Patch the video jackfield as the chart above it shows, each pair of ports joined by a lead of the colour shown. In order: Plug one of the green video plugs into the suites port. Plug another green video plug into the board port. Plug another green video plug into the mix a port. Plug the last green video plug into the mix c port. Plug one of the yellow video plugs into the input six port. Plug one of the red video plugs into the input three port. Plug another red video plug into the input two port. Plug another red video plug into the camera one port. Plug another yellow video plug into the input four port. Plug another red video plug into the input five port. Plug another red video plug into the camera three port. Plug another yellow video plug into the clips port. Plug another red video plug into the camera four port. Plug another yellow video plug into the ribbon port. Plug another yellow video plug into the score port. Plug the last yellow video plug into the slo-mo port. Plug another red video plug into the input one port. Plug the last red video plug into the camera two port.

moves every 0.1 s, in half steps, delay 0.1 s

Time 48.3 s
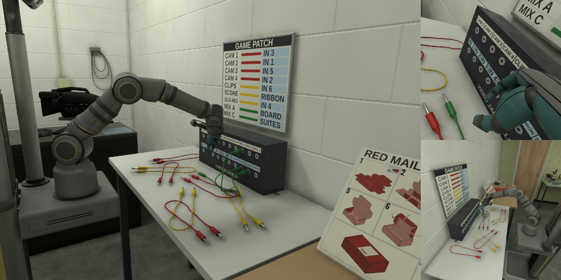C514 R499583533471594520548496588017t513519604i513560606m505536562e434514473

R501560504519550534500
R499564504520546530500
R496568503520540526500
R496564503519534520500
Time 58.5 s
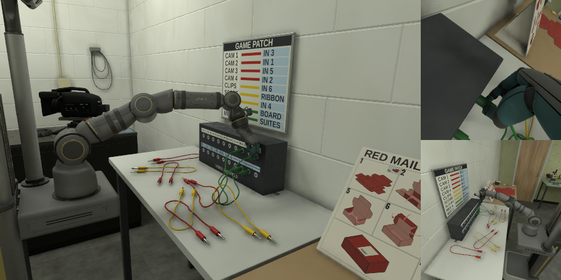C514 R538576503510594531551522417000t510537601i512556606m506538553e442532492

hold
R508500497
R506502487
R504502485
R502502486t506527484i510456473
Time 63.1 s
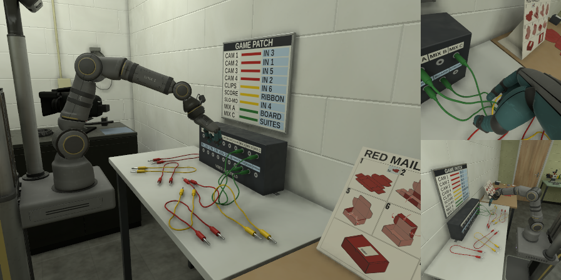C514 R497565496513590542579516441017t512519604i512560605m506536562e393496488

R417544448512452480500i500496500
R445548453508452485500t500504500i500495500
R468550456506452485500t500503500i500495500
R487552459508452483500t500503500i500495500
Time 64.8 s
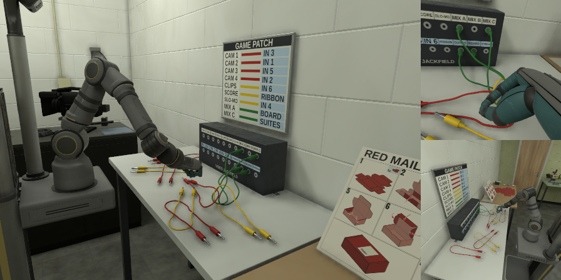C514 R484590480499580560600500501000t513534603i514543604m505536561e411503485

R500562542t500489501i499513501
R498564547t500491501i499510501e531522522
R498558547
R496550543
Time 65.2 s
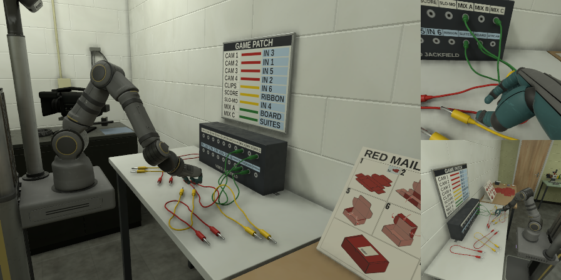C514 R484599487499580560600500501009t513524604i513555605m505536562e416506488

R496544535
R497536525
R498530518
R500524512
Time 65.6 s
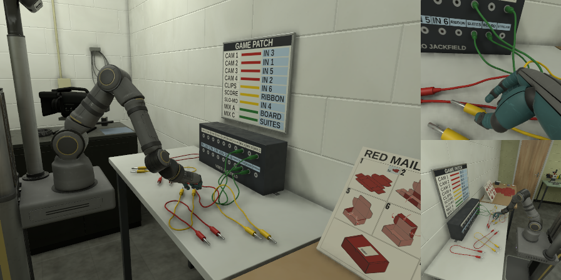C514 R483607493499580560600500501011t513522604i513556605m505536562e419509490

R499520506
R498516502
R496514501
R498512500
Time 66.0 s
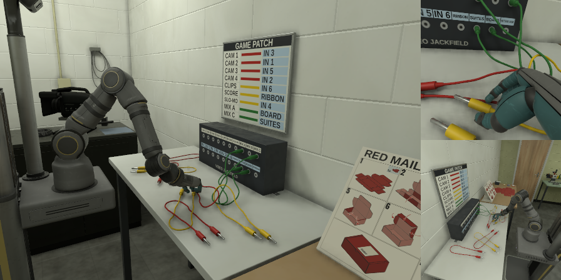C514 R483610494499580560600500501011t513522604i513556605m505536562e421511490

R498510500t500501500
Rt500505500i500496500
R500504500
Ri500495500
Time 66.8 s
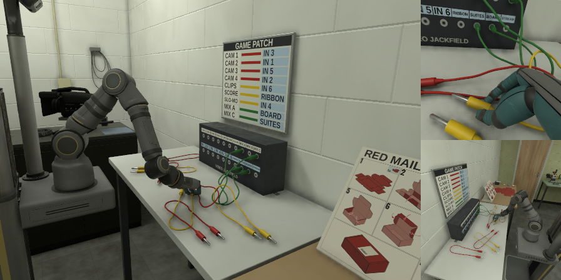C514 R482611494500580560600500501004t513527605i513552606m505536562e422511490

Rt501515494i503483493m500500497
Rt501519492i503481492
Rm500500497
Rm500500497
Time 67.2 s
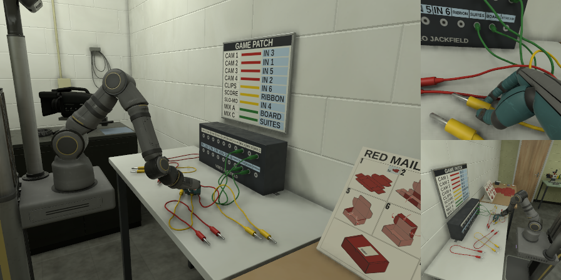C514 R482612494499580560600500501002t514528604i513550605m505537560e422511490

Rt501518493
R500494500500502500500m500500497
R500464500499508504500
R502428502499516508500i503483493m500500497
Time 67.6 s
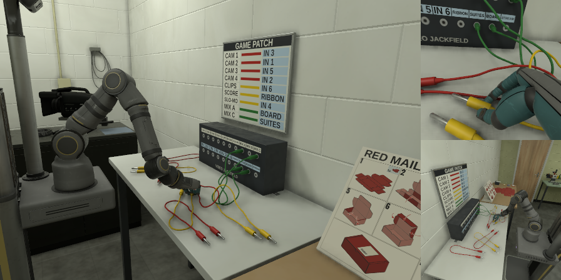C514 R482610494500580560600501500002t513528604i513550605m505537556e420510490

R513396510500526514500t501512496i502488496
R529382522499532520500t500507498i501493498m500500498
R554382539499538526500i501492497m500501498
R573392553502542530500t500510497i501489496
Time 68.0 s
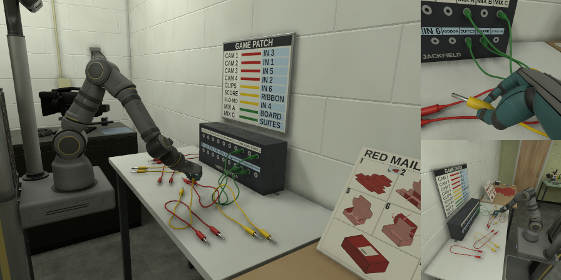C514 R486593497500581559598512484003t513528604i513550605m505537553e405501490

R583410564504546530500t501513496i502487495
R578430572506548528500t502515495i503486495
R562454577509552521500t502517494i503484494
R540474577508554513500t502518493i503482492
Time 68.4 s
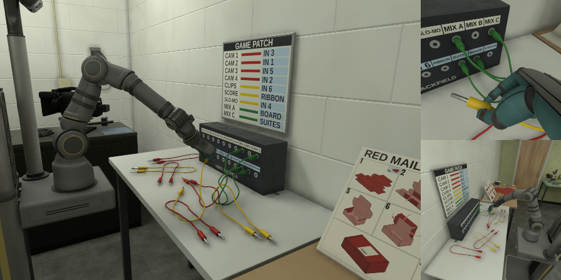C514 R499580508503579561587528460003t513528604i514550605m505538553e404501497

R516498579507556505500e481514573
R500516579506556499500
R492534578505556495500i501483493
R494548575503552494500t503511497i499488496
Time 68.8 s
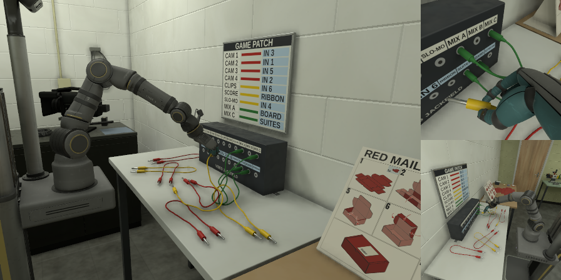C514 R501581521521577560570531436002t511529604i517550605m505538553e400504509

R501560568503546494500t504507498i497492497
R512564561501538496500t505507498i498492497
R520564546502530498500
R522556531502520500500i501492498
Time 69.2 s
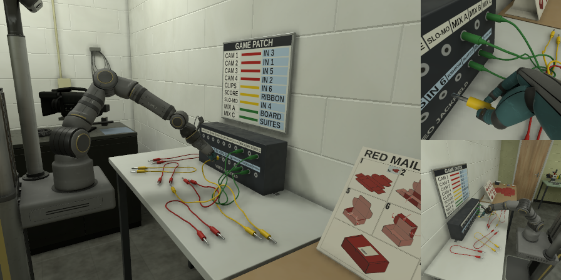C514 R503591532537576554554530421004t514528604i513551605m505538553e399515527

R516536516
R509518505502504500500
hold
Rt500507498
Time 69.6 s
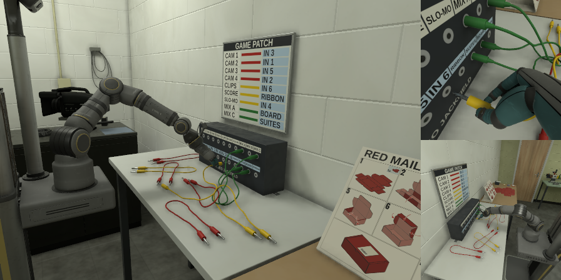C514 R505596534539575553550530419003t515528604i513551606m505538552e401520530

hold
hold
hold
R502498502500498500500
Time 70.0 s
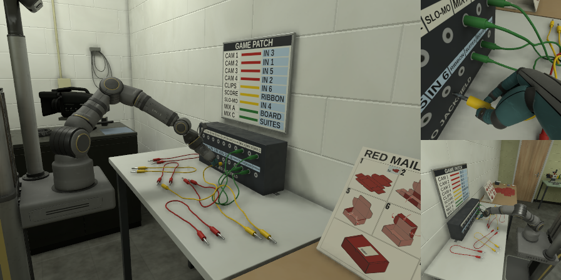C514 R505596534539575553550530419004t515528604i513551606m505538552e401520530

R506498503498494502500
R508498503
R508498503
R509500505
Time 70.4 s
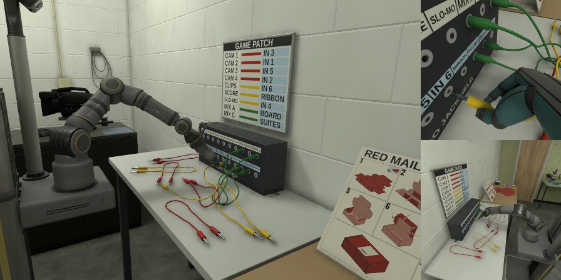C514 R506596534537576553552530420004t515528604i513551606m505538552e402520529

R509500505
R511500505
R511498505t499507498i501491497
R511500505
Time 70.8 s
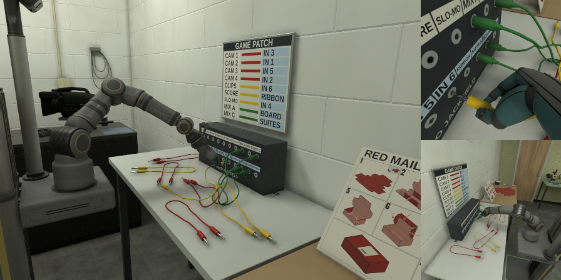C514 R507596535537576553552530420004t514528604i513551606m505538552e403521530

R509500505
R507500505
hold
hold
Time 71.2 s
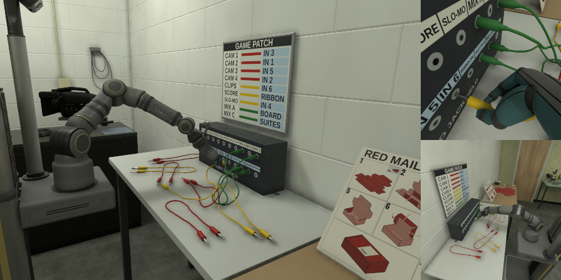C514 R508596536537576553552530420004t514528604i513551605m505538552e403522530

hold
R506498501t500510497i502489496
R511498507t501518493i503482492m500500501
R513498510t502522490i504478489
R514498512t502523490
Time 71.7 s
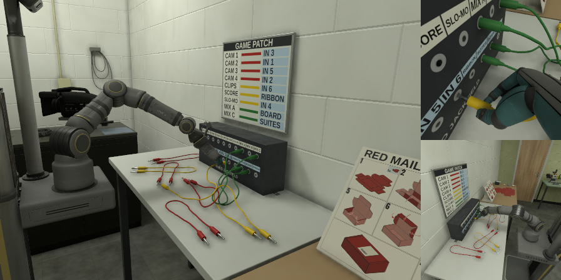C514 R509596537537576553552530420002t513529604i513550605m505538553e404523531

R514498514t503525489i505475488
R515496520t504528486i506470484
R517496524t505533482i507466479m500500499
R515496524t505536478i509462474
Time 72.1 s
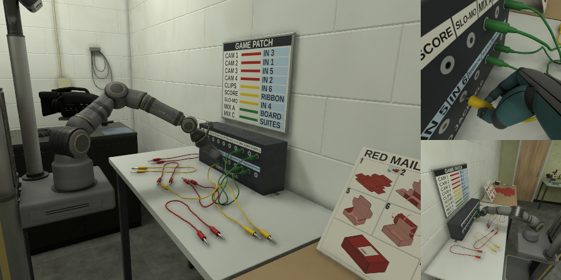C514 R511596538537577553552530420001t513530603i513551605m505538553e405525532

R519496524t506538474i510459469
R523496525t508541470i511456464
R523498525t509540470
R523500521t510537472
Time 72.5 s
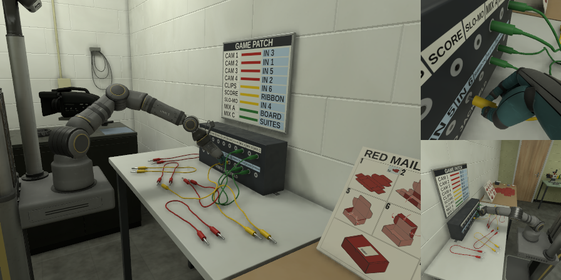C514 R512595540537577553551530420000t508537601i512557606m505538552e406527533

hold
R516500512t512533475i513450463
hold
hold
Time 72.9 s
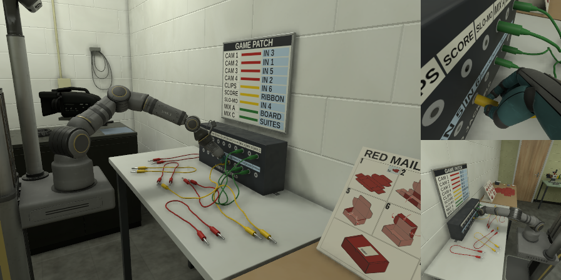C514 R514595541537577553551530420000t509538600i512558606m505538552e407528533

hold
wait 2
R509500509
R511500509
hold
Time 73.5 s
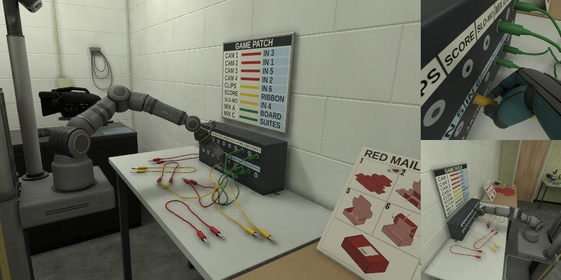C514 R514595542537577553551530420000t509538600i512558606m505538552e407528533

R513498510
R513498510
R515498510t510532476
hold
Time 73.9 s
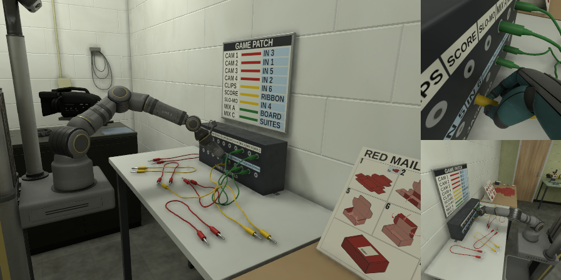C514 R514595542537577553551531420000t508538600i512558605m505538552e408529533

Rt512533475
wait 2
R510502497
R506504487
R504504483
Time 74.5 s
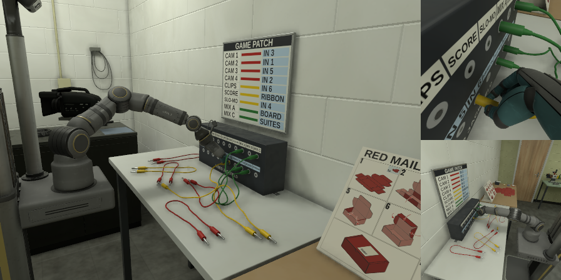C514 R514595542537577553551531420000t509538600i512558605m505538552e408528533

R502504486t508527483i509459478
Rt501511495i502485496
R505502491t499501499i500502500
Rt499502498i500505500
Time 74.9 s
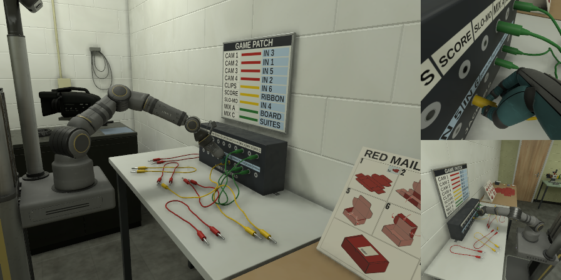C514 R514596541537576553552530420001t509533602i513555605m505538552e408527532

Rt500502498i500505500
Rt500502498i500504500
R503502496t500497500i500505500m500500502
Rt502491502i500503500m500499505
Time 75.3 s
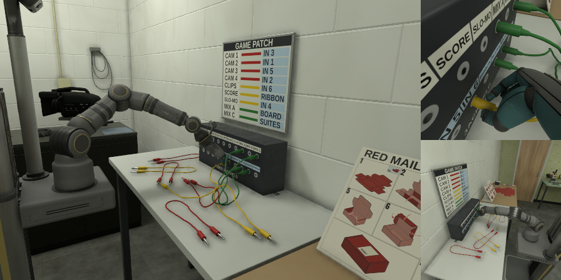C514 R515596540537576553552530420006t509530601i512560605m505538552e408527532

Rt503488503i500499500m500498506
R492484497496496503500t504490502i500497500m500499506
R473456495489488509500t502496501m500500505
R447438495480480517500
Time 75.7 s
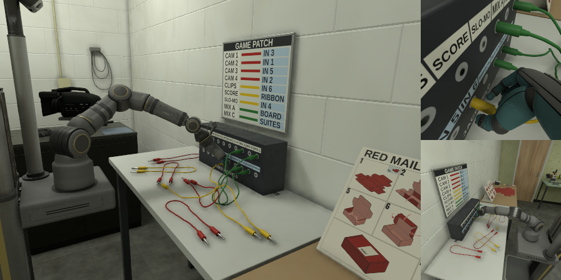C514 R514595540536577553553530421017t512519604i512560605m505536559e407525531

R421438500469472522500
R402454507461466525500m500500501
R389474513455462524500
R385490517451460525500e419484515
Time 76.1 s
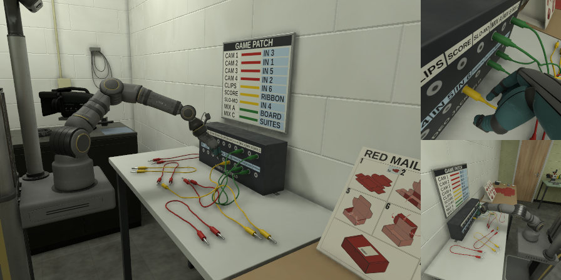C514 R500586540518589543562523425016t512519604i513560605m506536562e396518531

R383500517449460523500
R387506517448460521500
R395510512450458519500
R404510507450456519500
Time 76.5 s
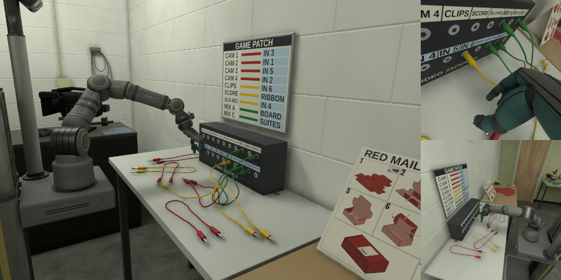C514 R481586542500598517576511436016t512519604i513560605m506536562e383517533

R411512500452456518500
R421512494452456518500
R430512487452456516500
R437516484452454516500
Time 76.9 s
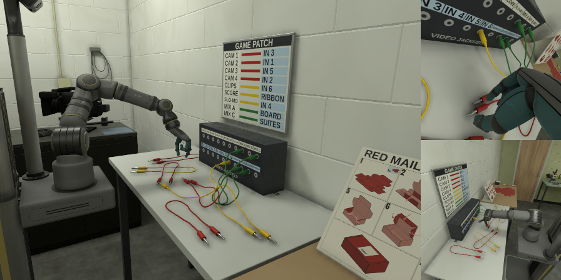C514 R465588541489599488590504456016t512519604i513560605m506536562e374517533

R441520481453454514500
R443528481453456510500
R441536481454458506500
R442544485458462503500
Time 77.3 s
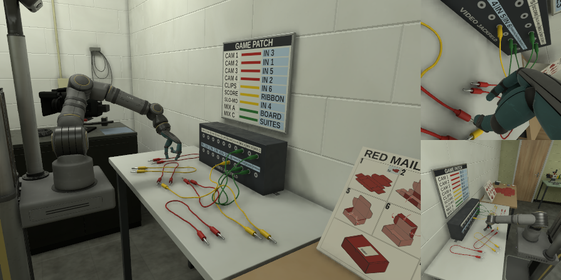C514 R455592537490591459598502480016t512519604i513560605m506536562e365519533

R444550489464466501500
R457544494474476499500
R475528495
hold
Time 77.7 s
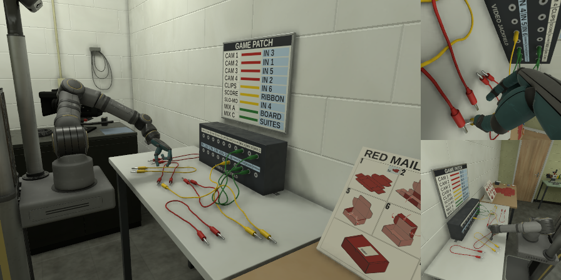C514 R447599535499580441600500498016t512519604i513560605m506536562e357523533

R498502498498498500500
hold
hold
R502514488
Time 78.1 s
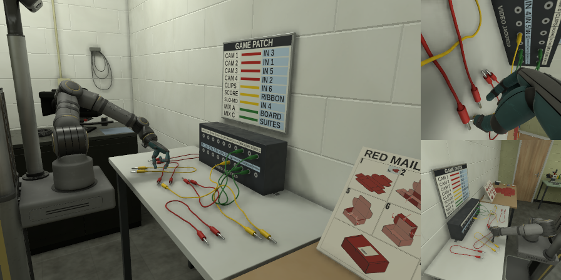C514 R446600535500579439600500499016t512519604i513560605m506536562e357523533

R503530477
R504540469500502500500
R502542471
R503540475
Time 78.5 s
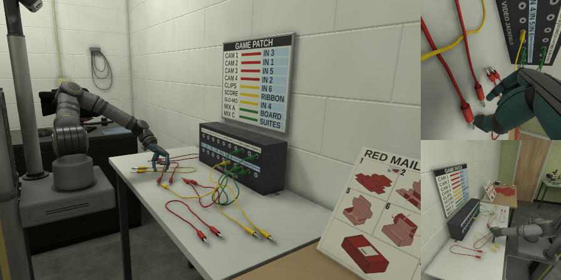C514 R446604532499579439600500499016t512519604i513560605m506536562e357525535

R502536482t500502500i500497500
R502532486t500504500i500495500
R503526490t500504500i500495500
R501516494t500504500i500495500
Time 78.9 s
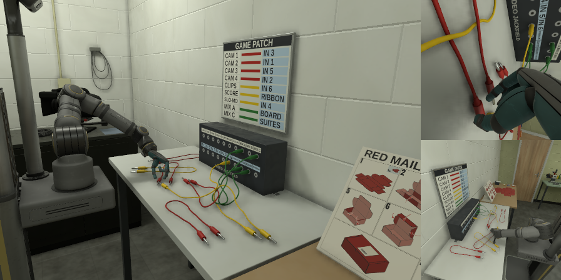C514 R446610529499579439600500498012t513521604i513557605m506536562e358528537

Rt500504500i500495500
Ri501495500
Rt501504500i501493500
Rt500504500i501493499
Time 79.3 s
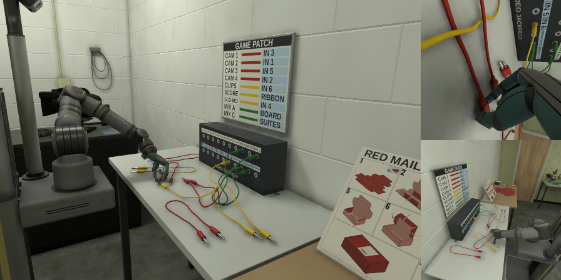C514 R446611528499579439600500498007t512525604i513554606m506536562e358528537

Rt500504500i501491499
R500504498t501500500i501494499
Rt501507497i502488496m500500499
Rt502515494i504481492m500500498
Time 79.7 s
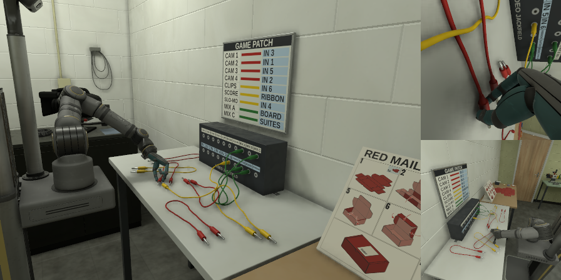C514 R446611528500579439600499498005t513526605i513551607m506536562e358529537

Rt502520492i504478490m500500497
R502488502502494502500m500500497
R505462505503482506500i502478490m500500497
R513434508503470508500m500500497
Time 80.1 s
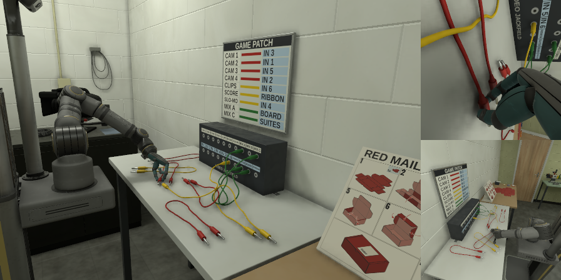C514 R446610528500579439600500500002t512528604i515550606m506536559e357527536

R524420513505460509500t502513496i502484494
R535424518508454513500t502511497i502487495m500500497
R543434523508450515500t502513496i502485494
R550446526508448517500t502516495i502483493m500500498
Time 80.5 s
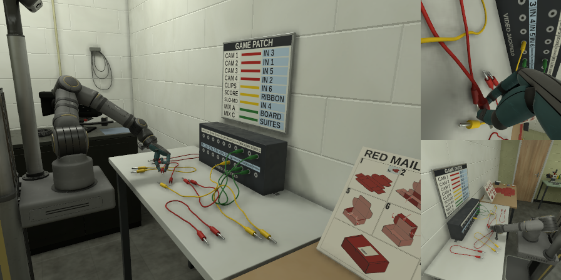C514 R450598531509582443597505523003t513527604i513549606m506536555e360513526

R554454529507448519500t502518493i503482492m500501498
R556462531507448519500t503520492i504480491
R559466533505448520500
R557470533502446518500t502513495i499485494m500501499
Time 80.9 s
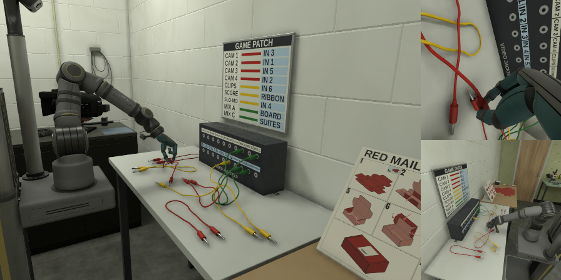C514 R459591536515585450585515551003t513528604i515549606m506537553e373503515

R555472535502446516500t502508498i500491497
R551474534500446512500
R547476532499446508500t501509497
R540480529497444504500t501512496i502489496
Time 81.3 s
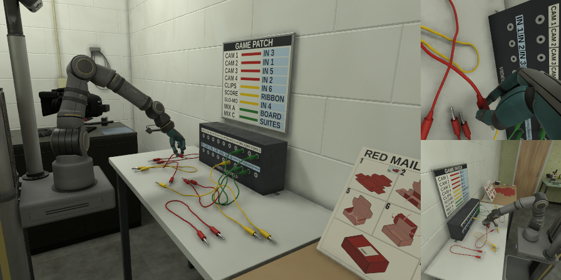C514 R468587543522587456564522574004t514526604i513549606m506538552e386499507

R536484528496444503500t501510497i502491497
R532488528498444498500t501512496i502489496
R528492527497444496500t501514496i502486495
R521494523499444494500t501516495i502484494
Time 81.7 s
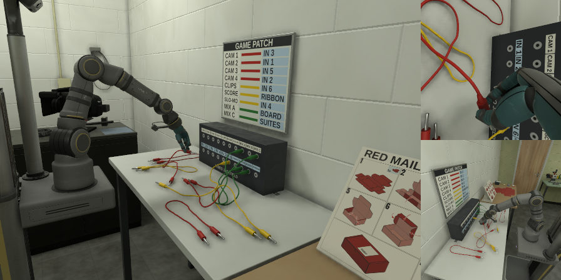C514 R474584548534586463537524590004t514527604i514549606m506538552e393499504

R519496522501444492500t501513496i502487495
R515498520501444490500t501515495i503484494
R515500520503444490500t501513496i502486495
R515504520505444489500t501515495i503484494
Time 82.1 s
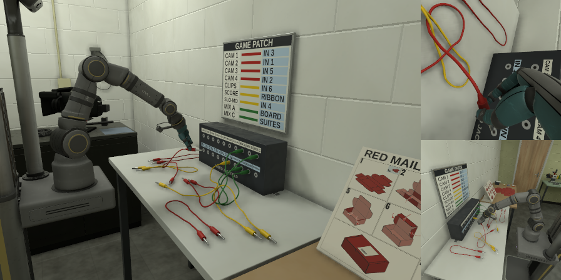C514 R477584552548584476508523597004t514527604i513549606m506538552e398500500

R515508522505444489500t500509497i501490497
R519514522507444489500t501511497i502488496
R521520523507444489500t501513496i502486495e548522494
R525526523507448491500t500511497i502488496e554528499
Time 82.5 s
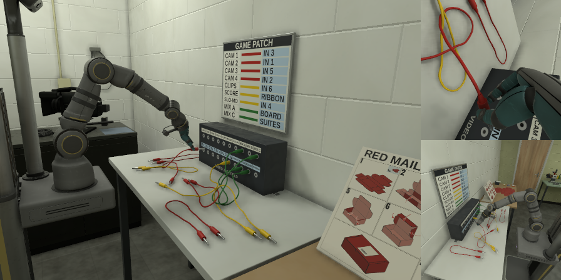C514 R480586557558582495478521595004t514527604i513550606m506538552e405502498

R527534525505454491500t501513496i503486495
R531542522503460494500t500509497i502490496
R531546520503468496500
R526540517502478498500
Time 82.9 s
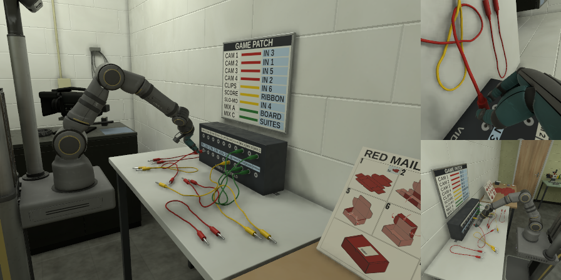C514 R485591561560579513455520587004t514527604i514550606m506538552e415508499

R515526510t500510497i501489497
Rt500509497i501490497
hold
hold
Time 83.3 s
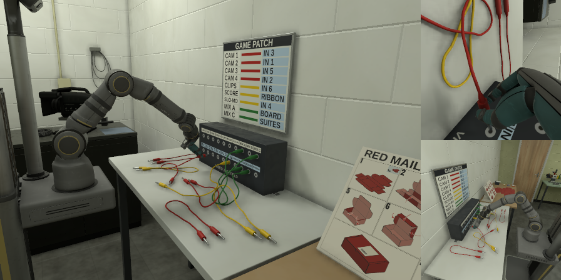C514 R487596563559579518449520584004t514527604i513550606m506538552e419511499

hold
R506498503495496509500
R511498505492492515500
R513498506492492513500
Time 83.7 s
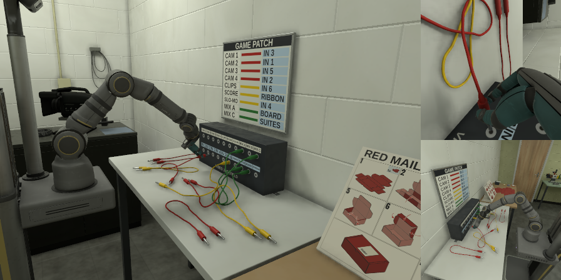C514 R488596564556581517447519583004t514527604i513550606m506538552e420512501

R513500504
R511498507
R511498505
R511498505
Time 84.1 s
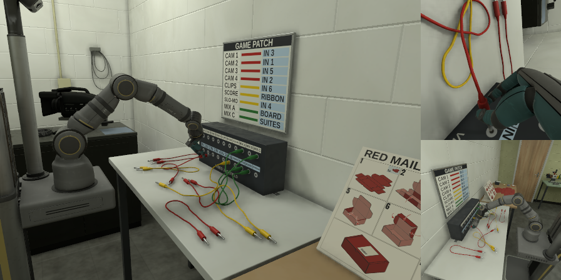C514 R490596565553583517445519581004t514527604i513550606m506538552e421514502

R511498505
R511500507
R511500507
hold
